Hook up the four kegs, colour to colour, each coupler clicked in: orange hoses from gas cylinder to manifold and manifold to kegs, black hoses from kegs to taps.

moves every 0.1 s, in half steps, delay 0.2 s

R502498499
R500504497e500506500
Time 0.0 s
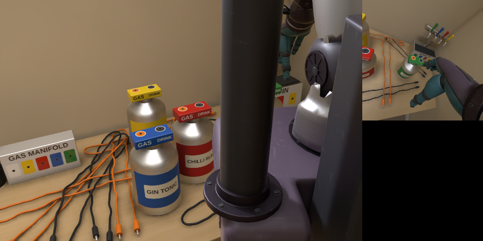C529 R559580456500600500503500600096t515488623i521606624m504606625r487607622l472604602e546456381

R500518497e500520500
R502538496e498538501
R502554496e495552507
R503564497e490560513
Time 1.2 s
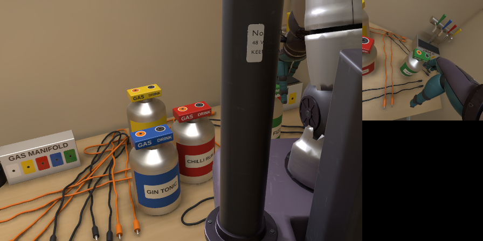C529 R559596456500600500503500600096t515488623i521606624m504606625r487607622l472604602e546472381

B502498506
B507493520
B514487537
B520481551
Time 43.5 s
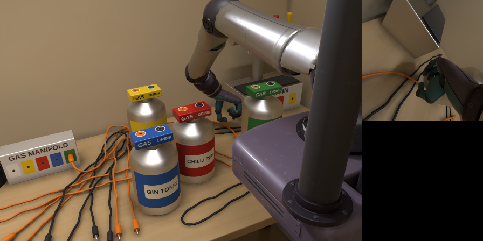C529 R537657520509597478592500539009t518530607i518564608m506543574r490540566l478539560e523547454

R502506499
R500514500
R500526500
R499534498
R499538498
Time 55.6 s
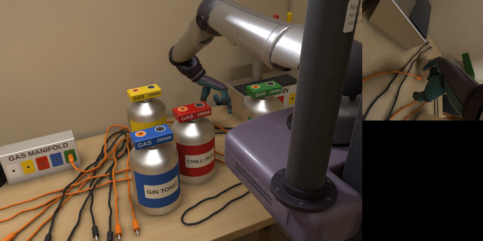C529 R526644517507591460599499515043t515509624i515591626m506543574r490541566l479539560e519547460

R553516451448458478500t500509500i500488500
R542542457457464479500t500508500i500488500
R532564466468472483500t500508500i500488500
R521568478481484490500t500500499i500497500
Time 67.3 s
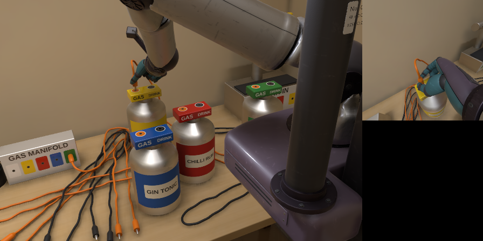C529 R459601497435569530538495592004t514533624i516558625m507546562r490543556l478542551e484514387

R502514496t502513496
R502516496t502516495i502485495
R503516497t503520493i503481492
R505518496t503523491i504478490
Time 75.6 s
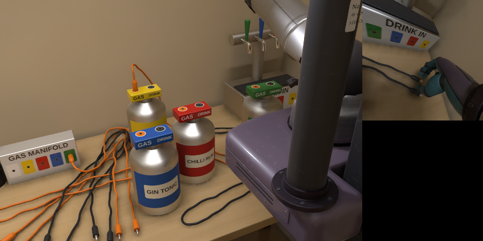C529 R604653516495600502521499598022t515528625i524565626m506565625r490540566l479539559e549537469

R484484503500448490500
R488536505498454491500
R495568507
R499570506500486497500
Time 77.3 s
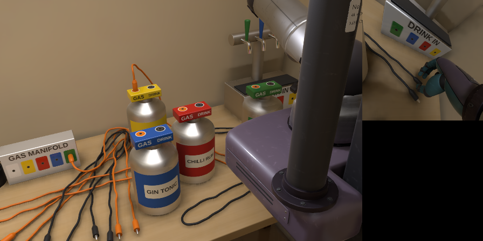C529 R602655518502600501489499599022t515528625i524565626m506565625r490540566l479539559e550540469

R505522509498496501500
R505526509
R504528507
R503530503500498500500
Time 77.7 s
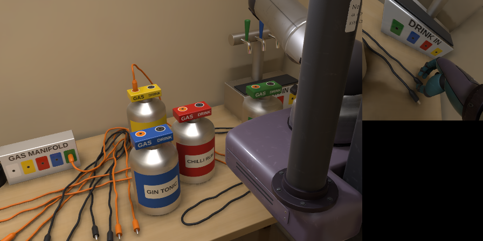C529 R602658519502600500487500599022t515528625i524565626m506565625r490540566l479539559e552543470

R500526503
R502522499
R500518500e498520501
R502512499e498518501
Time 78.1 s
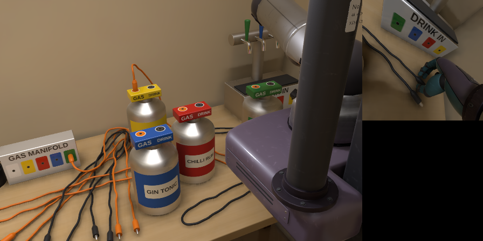C529 R602663520502600500486500599022t515528625i524565626m506565625r490540566l479539559e554546471

R500508497
R500506497
hold
hold
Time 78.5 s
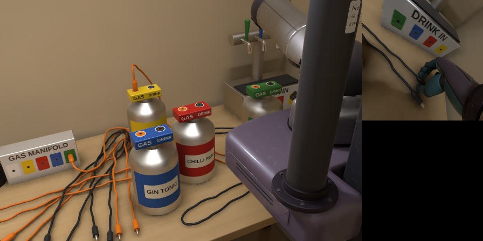C529 R603663520502600500486500599022t515528625i524565626m506565625r490540566l479539559e553548471

R500502497t500506500i500494500m500495500
R500500497
Rt500507500i500494500m500495500
Rt500507499i500493499m500495500
Rt500502499i500499499m500495500
Rm500495500
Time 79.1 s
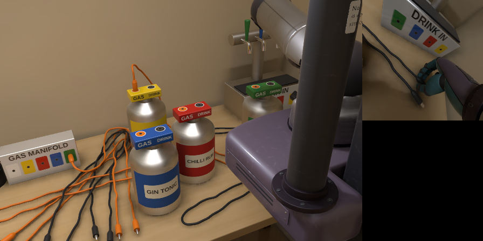C529 R603663520502600500486500599015t515530625i524561626m506560625r490540566l479539559e553548471

Rt501509498i499496499m500498499
Rt502520494i498490497m499494496r500500498l500500498
Rt504530488i497485495m499489493r500500497l501500497
R500500497t504532487i496484494m499486493
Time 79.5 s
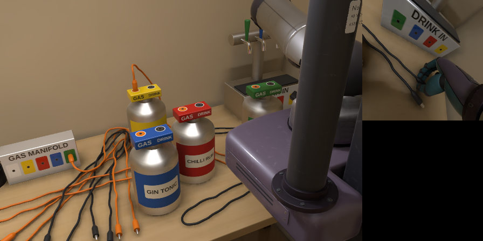C529 R603663520502600500486500599013t514530625i524560625m507557626r490540566l479539559e553548471

Rr500500497l501501497
Rt504530487i497484494r500500497
Rl500500498
Rr500500497l500500498
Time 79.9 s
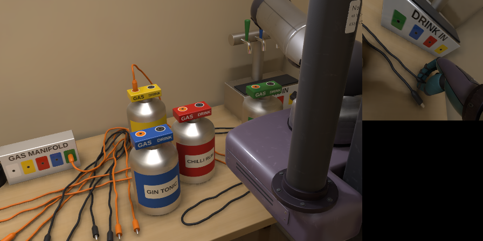C529 R602663520502600500486500599010t514534624i523559626m507558625r490540563l479539556e553548471

R499486498
R497460497m498485492r500501497l500501498
R490422498
R482386497501500502500
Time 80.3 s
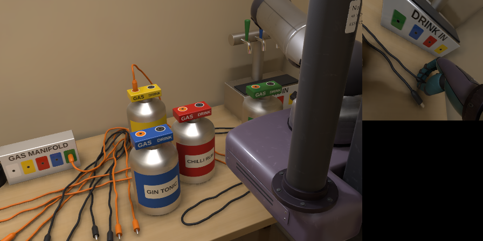C529 R603663520502600500486500599009t514534624i525558626m507558625r490540559l479540554e553548471

R472362495501498504500r500501498l500501499e464392472
R462346492500496510500e467382463
R454340491500494516500e470380455
R445338491498492520500r499501499l500501499
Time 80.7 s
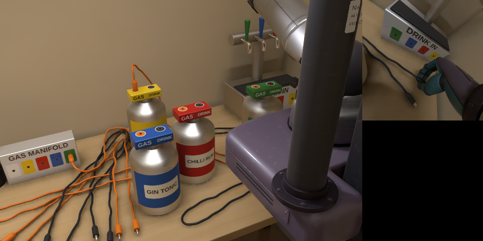C529 R600648520501600501486499599009t514534624i525558626m505558625r490541557l479541552e550535468

R439342488498490523500
R433344488498488525500
R425350487497488531500
R419354487497486534500e489412436
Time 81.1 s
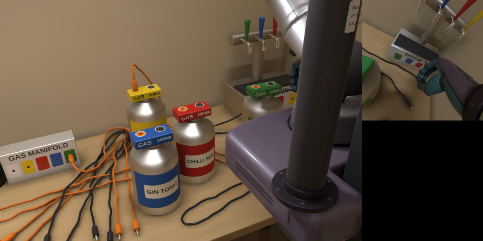C529 R592623519492600501482498598009t514534624i525558626m505558625r490542556l478542551e545515460

R410358486495486535500
R402364485494484536500
R396372484493482539500
R388382484493482542500
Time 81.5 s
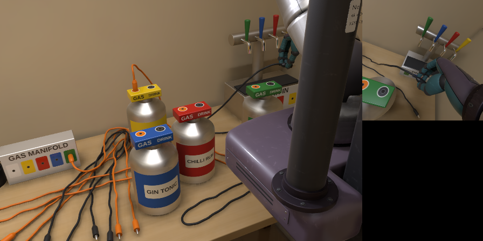C529 R578599517476597499476495597009t514534624i525558626m505558625r490542556l478542551e543500450

R382392483492482543500
R375402484490480545500
R369414483489480546500
R364428483485478548500
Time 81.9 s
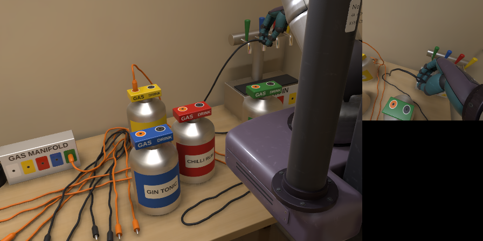C529 R560579514455589492468492595009t514534624i525558626m505558625r490542556l478542551e542490440

R358442482484478550500
R353458482484476552500t505529488i496483493r500501500
R350476481481476552500e483522520
R347494481479478553500
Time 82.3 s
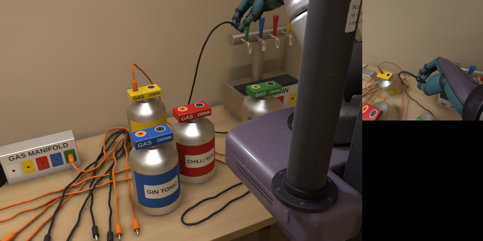C529 R537566512436574480460490591009t514534624i525558626m505558625r490542556l478542551e542487436

R347512481477478550500
R350532481475478552500
R353552482474478550500
R359572484473478549500
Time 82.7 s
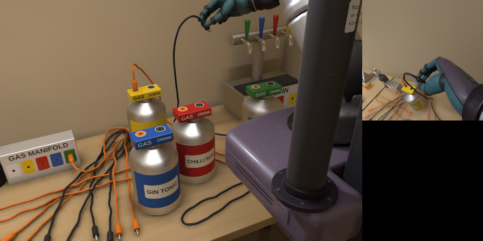C529 R508563508421547461450486586009t514534624i524558626m505558625r490543556l478542551e538493442

R368590485473478546500
R379608486472480541500
R398618486477484535500
R422620487480488527500e471640555
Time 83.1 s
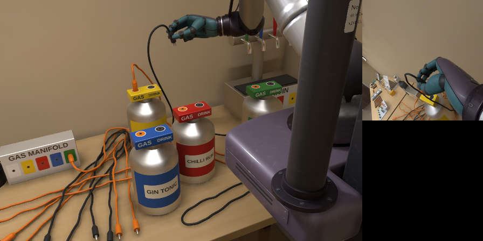C529 R488572506418522447444485581009t514534624i524558626m505558625r490543556l478542551e535505451

R447608489488492517500
R468588493
R486562496498500504500
R495534497
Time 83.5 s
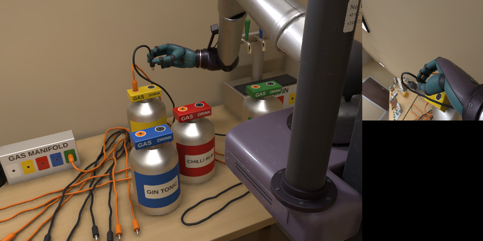C529 R472592504421500439439485578009t514534624i524558626m505558625r490543556l478542551e530531462

hold
hold
hold
hold
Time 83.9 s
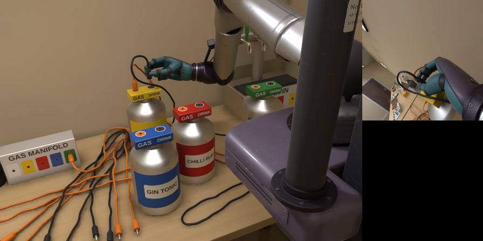C529 R471598503421499439440484578009t514534624i524558626m505558625r490543556l478542551e529534463

hold
hold
R504498499
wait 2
R503504500498500501500
R503510500495500504500
R503516500494500502500
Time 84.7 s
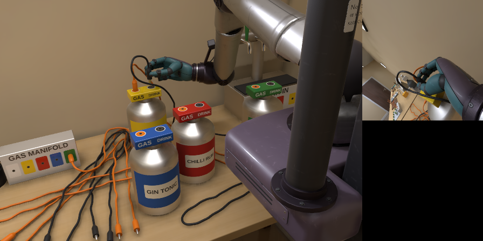C529 R471598503421499439440484578009t514534624i524558626m505558625r490543556l478542551e529534463

R502516499494500502500
R502516499
R502516499
R502516499
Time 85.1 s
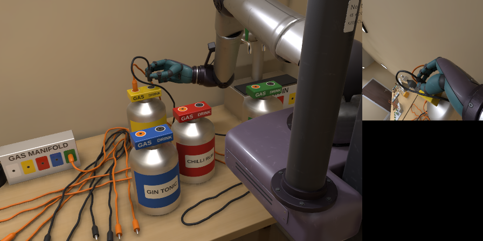C529 R471601504421497439440486579009t514534624i524558626m505558625r490543556l478542551e530538464

R502514499
hold
hold
hold
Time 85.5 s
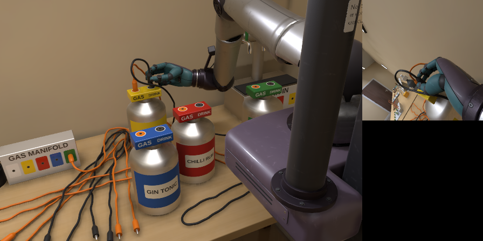C529 R471603504421496439440486579009t514533624i524558626m505557625r490543556l478542551e530539464

hold
R500504497t504531486i496484493m500487493
R502508499
R502514499
R502516499
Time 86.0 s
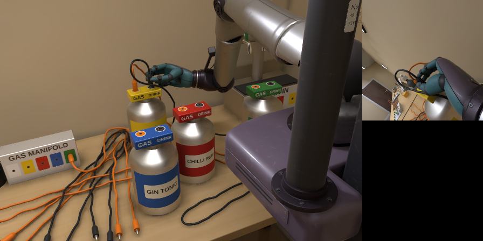C529 R471603504421496439440486579009t515534624i524558626m505557625r490543556l478542551e530540464

R500518497
R500520497
R500524497
R500528497
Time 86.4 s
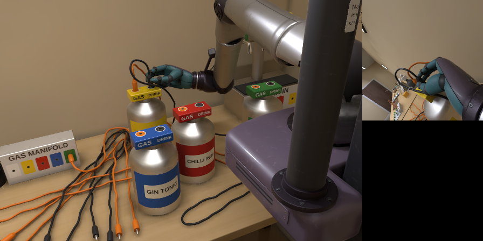C529 R471604504421496439440485579009t516535624i523560626m506558625r490543556l478542551e530542464

R500530497499500498500
R500522497
hold
hold
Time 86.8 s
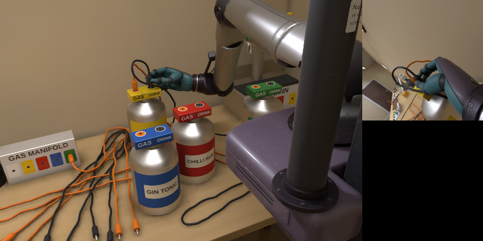C529 R471607504421495439440485579008t524535624i523560626m506557624r490543556l478542551e530545465

hold
hold
hold
hold
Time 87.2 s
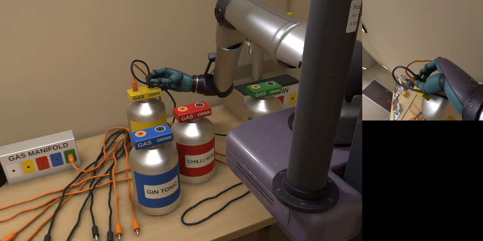C529 R471607504421495439440485579008t524536624i523561626m506557624r490543556l478542551e530545465

hold
hold
hold
hold
R502500499500500500500
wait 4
R502498499500500500500
hold
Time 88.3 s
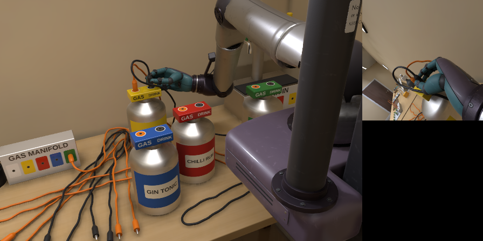C529 R471607504421495439440484578008t523535624i523560626m505557624r490543556l478542551e531545465

hold
hold
R502498499
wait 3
Rt497523491i499486495m500490495
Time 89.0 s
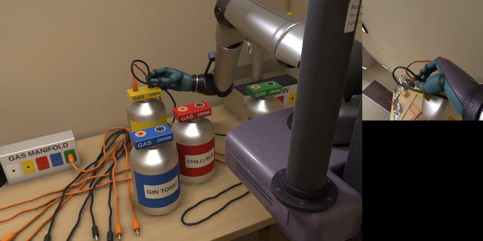C529 R471607504421495439440484578008t523535624i522560626m505557624r490543556l478542551e531544465

Rt499508498i500495499m500497499
Rt500499500i500501500m500501500
Rt500497500i499504500m500503500
Rt500496500i499505500m500505500
Rt495495499i500505499m500507500r500498504l501498503
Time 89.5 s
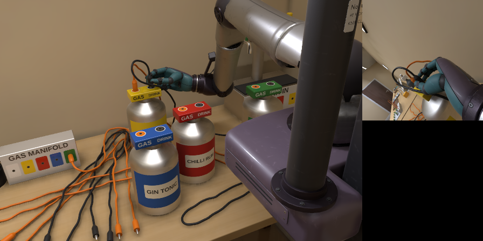C529 R471607504421495439440484578012t523533625i523561626m505558625r490543556l478542551e531544465

Rt493496500i501502500r500499504l501497504
Rt493498500m501503501r500498507l500498504
Ri501499500r500500504
Rt497501500r500500504l500500502
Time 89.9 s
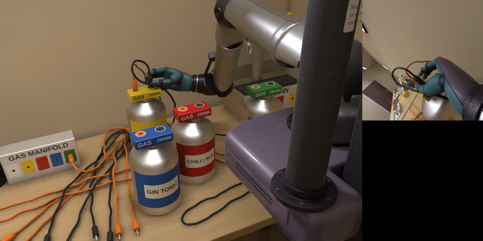C529 R471607504421495439440484579022t519528624i523566626m505565625r490541559l479540554e531544465

Rt497501500r500500502
Rt496501500r500500502l501500502
Rr500500502
Rr500500502l500500502
Rr500499501l500500502
R503502497t496500500r500499501
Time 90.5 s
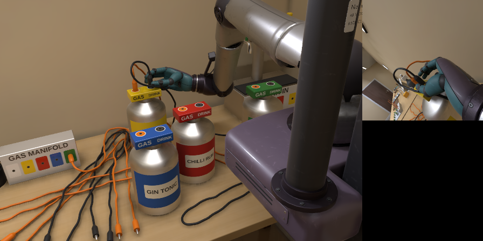C529 R471607504421495439440484579021t516528625i524565626m506565626r490541565l479540557e531544465

R503508495500500497500
hold
R505504493l501499501
R506500495t495499499
Rt494498499
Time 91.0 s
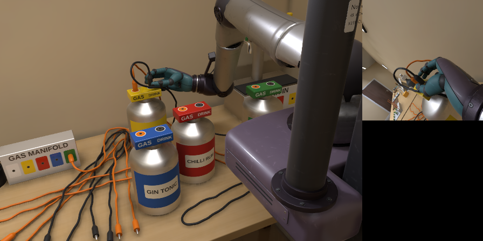C529 R471607504421495439440485579020t517530625i524565626m506565626r490540566l478540559e530544465

hold
Rt494496500
Rt494495501
hold
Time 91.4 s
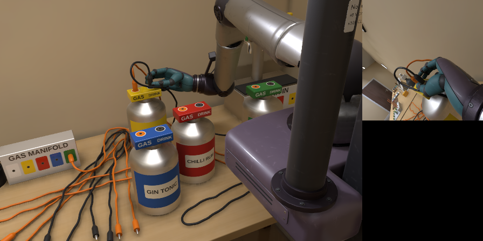C529 R472607503421496439440486579019t516531624i524565626m506565626r490540566l479539560e530543465

Rt497502501i500494500m500494500
Rt499504500
Rt499505500i500496500m500494500
Rt499506499i500501499m500499499
Rt499506499m500499499
